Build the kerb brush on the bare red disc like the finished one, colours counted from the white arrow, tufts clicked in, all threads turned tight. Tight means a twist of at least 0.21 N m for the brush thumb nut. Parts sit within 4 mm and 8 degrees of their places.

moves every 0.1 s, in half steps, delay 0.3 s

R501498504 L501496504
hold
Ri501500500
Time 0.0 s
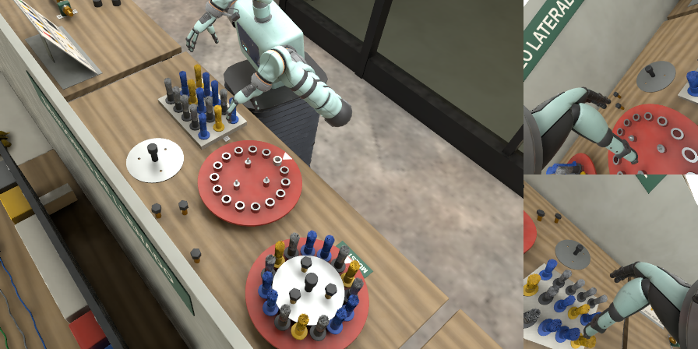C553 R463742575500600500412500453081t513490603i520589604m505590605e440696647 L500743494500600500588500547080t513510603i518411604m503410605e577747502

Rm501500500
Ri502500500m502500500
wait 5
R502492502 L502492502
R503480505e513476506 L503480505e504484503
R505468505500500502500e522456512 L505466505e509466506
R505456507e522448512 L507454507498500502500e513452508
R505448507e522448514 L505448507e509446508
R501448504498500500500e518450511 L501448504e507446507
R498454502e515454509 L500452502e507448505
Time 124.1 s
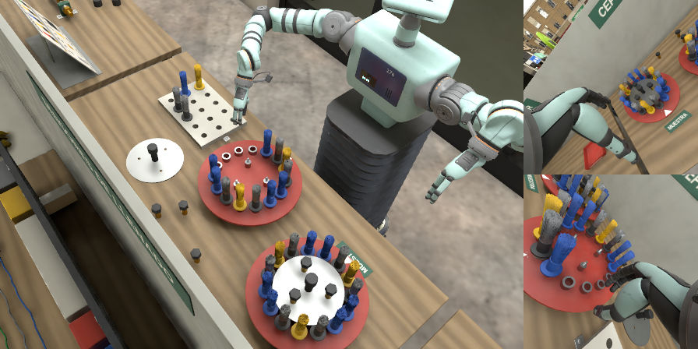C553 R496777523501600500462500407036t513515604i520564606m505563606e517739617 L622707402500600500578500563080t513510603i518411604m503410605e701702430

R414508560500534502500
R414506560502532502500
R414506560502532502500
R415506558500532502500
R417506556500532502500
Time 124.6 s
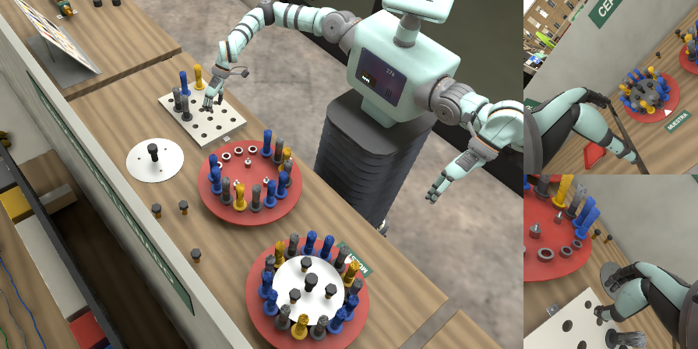C553 R471780539501600500436500423036t512515604i520564606m505563606e520737622 L622707402500600500578500563080t513510603i518411604m503410605e701702430

R424506551502530500500
R442504539502522500500
R465502524500514502500
R484500511500508502500
hold
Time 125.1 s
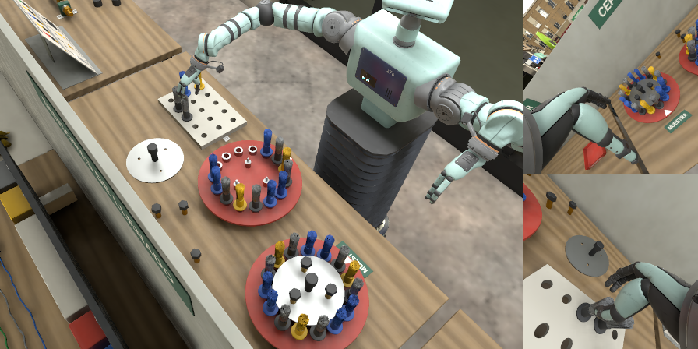C553 R448782554501600500416501446036t512515604i520564606m505563606e519737620 L622707402500600500578500563080t513510603i518411604m503410605e701702430

R502496500
hold
hold
hold
hold
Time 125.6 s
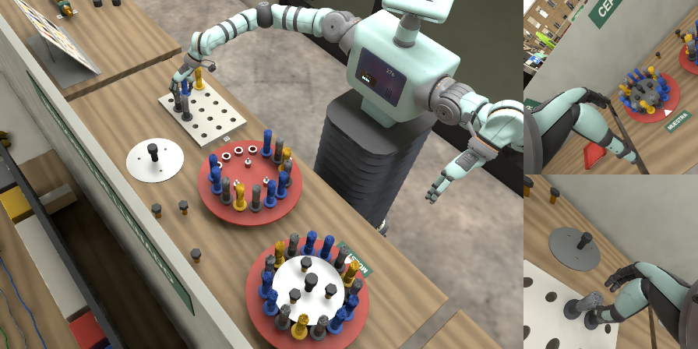C553 R443782558500600500413500451036t512515604i520564606m505563606e518738619 L622707402500600500578500563080t513510603i518411604m503410605e701702430

R502496498
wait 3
R504524503
R506552503
R504570501
R502576500t500503500i500496499m501497499
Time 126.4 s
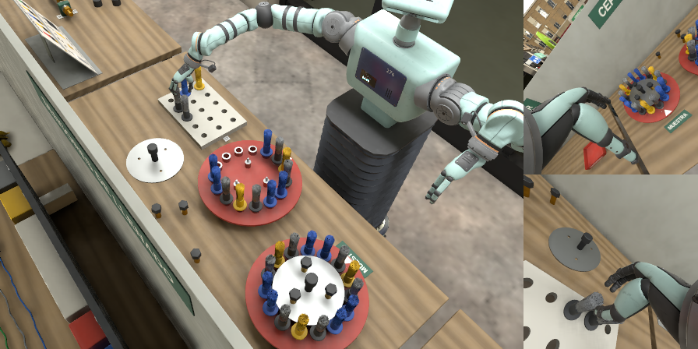C553 R443783557500600500413500451036t512515604i520564606m505563606e518739618 L622707402500600500578500563080t513510603i518411604m503410605e701702430

R502564502t500508500i500490499m501491499
R502542502t500512500i500488500m500488500
R502520500t500503500i500499500m500499500
Rt501507498i500498499m500499499
Rt502514495i499495497m500496497
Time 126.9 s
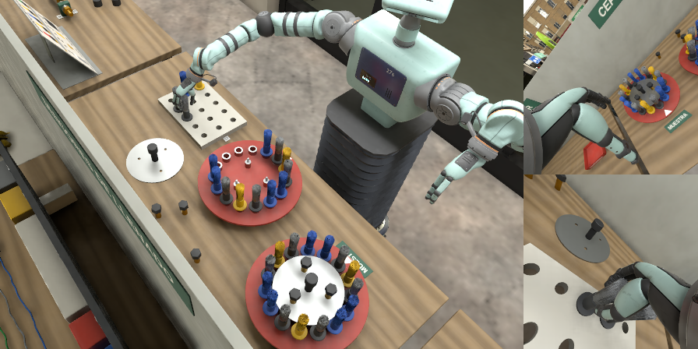C553 R443800557501600500413501451029t512518604i520559605m506560605e519747616 L622707402500600500578500563080t513510603i518411604m503410605e701702430

R502494500t502517494i499492497m499493497
R502472500t501514495
R502444500t501515495i499490497m500491497
R502420502m500491497
R505404497
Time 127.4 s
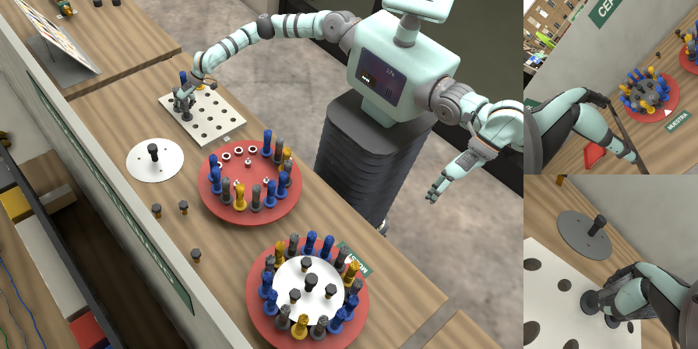C553 R444803557501600500413500451018t513526603i520556605m505556604e519747616 L622707402500600500578500563080t513510603i518411604m503410605e701702430

R511414482500502500500
R521438463500504500500
R534462437500506500500
R543478416500506500500
R547484409500506500500
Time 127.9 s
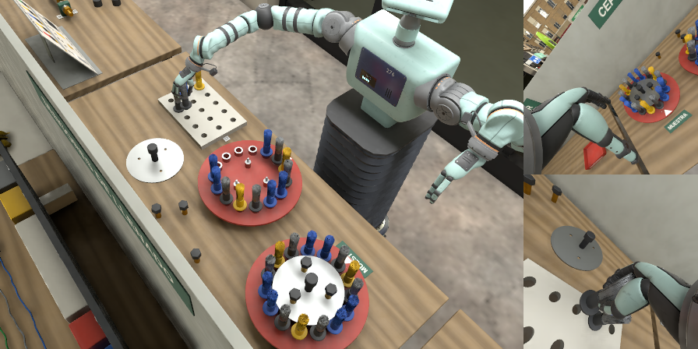C553 R444784556500600500412500452017t512525603i521555604m505555604e518738618 L622707402500600500578500563080t513510603i518411604m503410605e701702430

R549484409500506500500
R551484409500506500500
R549484409498506500500
R549484409498506500500
R549486409500506500500
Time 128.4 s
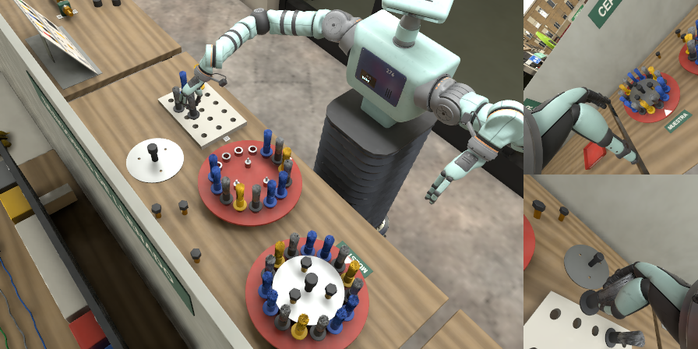C553 R455778534500600500410500457017t512525603i521555604m505555604e513739608 L622707402500600500578500563080t513510603i518411604m503410605e701702430

R549486409500506500500
R549484409498506500500
R548484415498506500500
R544486423500506500500
R533488441
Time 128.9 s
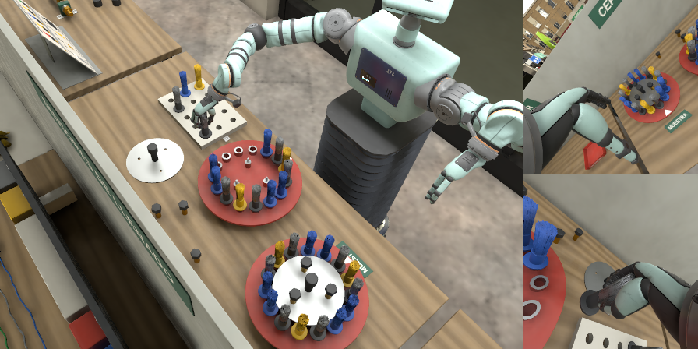C553 R470774506500600500407500464017t512525603i521555604m505555604e509743584 L622707402500600500578500563080t513510603i518411604m503410605e701702430

R521492463500502500500
R511494486
R504496499
hold
hold
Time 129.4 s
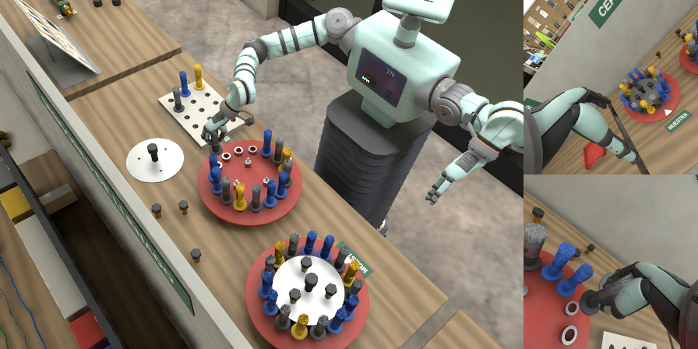C553 R478772489500600501406500467017t512525603i521555604m505555604e509743570 L622707401500600500578500563080t513510603i518411604m503410605e701702430

hold
hold
R499496504
R499496506
hold
hold
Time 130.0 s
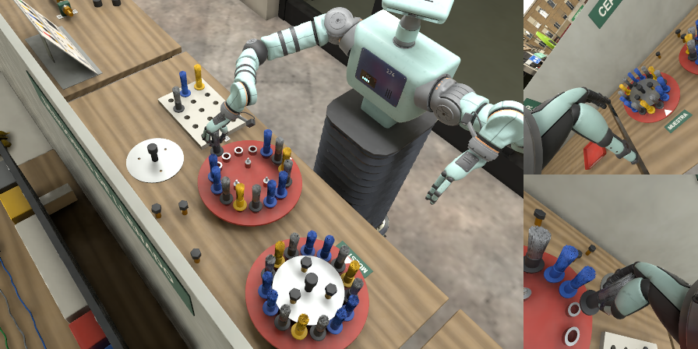C553 R478772488500600500406500467017t512525603i521555604m505555604e509743570 L622707401500600500578500563080t513510603i518411604m503410605e701702430

hold
R501524504
R501552504
R502558502
R502554502
R502544502
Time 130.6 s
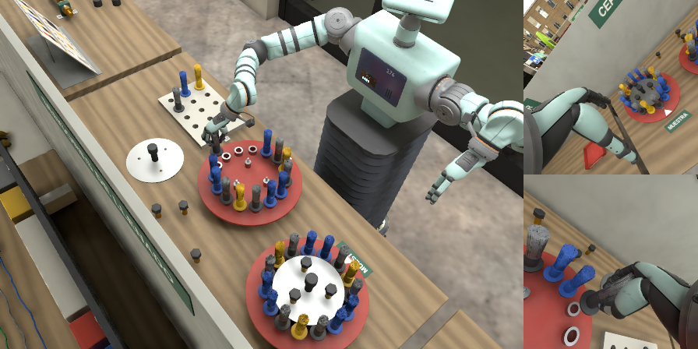C553 R478774489500600500405500467017t512525603i521555604m505555604e509744570 L622707401500600500578500563080t513510603i518411604m503410605e701702430

R501534504
R502528502
R504530501
R504528503
R501528504
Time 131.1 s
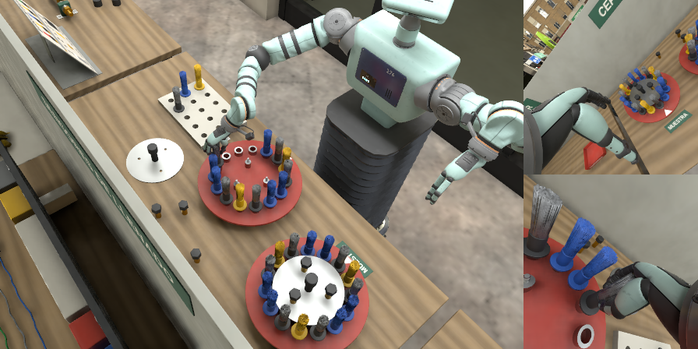C553 R478789489500600501406500467017t512525603i521555604m505555604e512751571 L622707401500600500578500563080t513510603i518411604m503410605e701702430

R499530504t502516495i498492499
R499526504
R499508504
R499490504
R499488504
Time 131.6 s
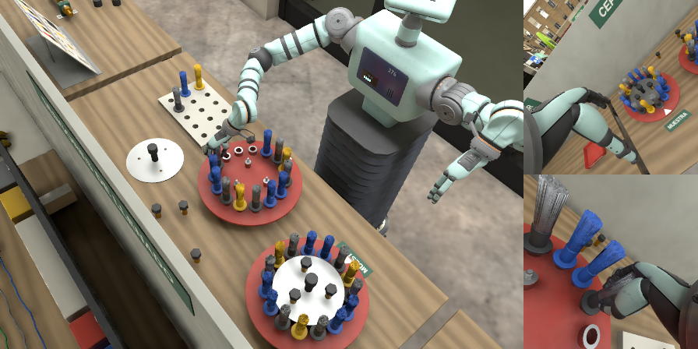C553 R479792489499600499406499467017t512525603i520554604m505555604e513752571 L623707402499600500578501563080t513510603i518411604m503410605e701702430

hold
R501488504
hold
R501492504t502513496i499494498m500494498
R501496504t500504499i500498499m500498499
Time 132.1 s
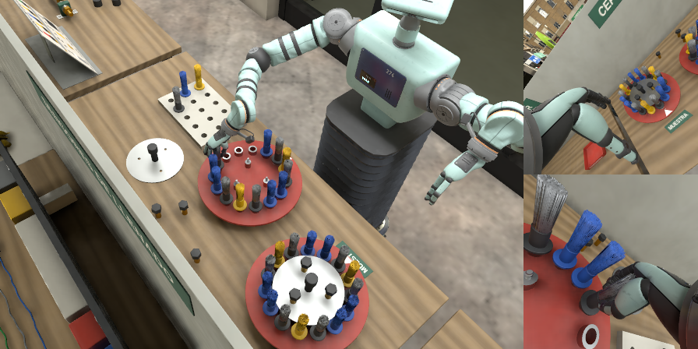C553 R479791489500600500406500467017t512525604i520554605m505555605e513752571 L621707401500600500578500563080t513510603i518411604m503410605e701702430

R501500504t500499500i500501500m500501500
Rt500499500i500501500
R500496502t500498500i500502500m500502500
R500474502t500497500i500502500m500502500
R499446504t500494500i499506500m500506500
R499428508t500494500
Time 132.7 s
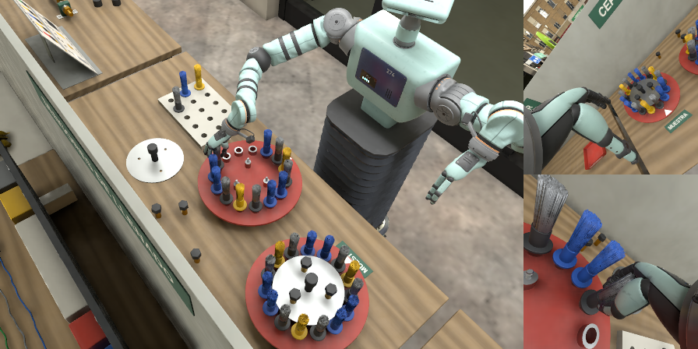C553 R479791489500600500406500467021t512523604i520557606m505557605e513752571 L622707402500600500578500563080t513510603i518411604m503410605e701702430

R497426518i500504500
R484448546
R473476572
R466496591
R461504603
